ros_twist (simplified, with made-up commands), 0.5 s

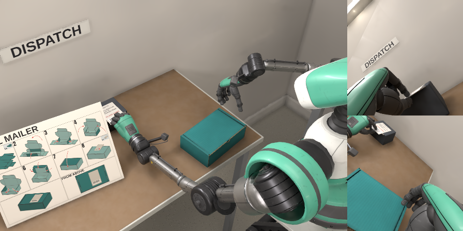R 474 -113 163, -17 5 -99, 98 10 -16, 69, tips 15 -11 123, 21 71 126, 4 74 126, -12 72 121, -28 74 109. L 748 216 78, 88 -4 -47, -47 1 -88, 0, tips 15 -39 125, 16 -55 126, 6 -44 74, -10 -40 66, -21 -39 60. Base. Camera -209 762 1137, 54 -48 -69, -65 -76 1

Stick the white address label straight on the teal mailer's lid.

right_twist: {linear: {x: 0.000, y: 0.000, z: 0.000}, angular: {x: 0.00, y: 0.00, z: 0.00}}
right_gripper: {position: 0.068}
right_thumb: {thumb_x: 0.000, thumb_y: 0.000, thumb_z: 0.000}
right_index: {index_x: 0.000, index_y: 0.000, index_z: 0.000}
right_middle: {middle_x: 0.000, middle_y: 0.000, middle_z: 0.000}
right_ring: {ring_x: 0.000, ring_y: 0.000, ring_z: 0.000}
right_little: {little_x: 0.000, little_y: 0.000, little_z: 0.000}
left_twist: {linear: {x: 0.001, y: 0.000, z: 0.035}, angular: {x: 0.00, y: 0.00, z: 0.00}}
left_gripper: {position: 0.000}
left_thumb: {thumb_x: 0.002, thumb_y: -0.018, thumb_z: -0.009}
left_index: {index_x: 0.006, index_y: 0.027, index_z: -0.011}
left_middle: {middle_x: 0.000, middle_y: 0.000, middle_z: -0.010}
left_ring: {ring_x: 0.000, ring_y: -0.001, ring_z: -0.010}
left_little: {little_x: 0.001, little_y: -0.001, little_z: -0.008}
cmd_vel: {linear: {x: 0.000, y: 0.000}, angular: {z: 0.000}}
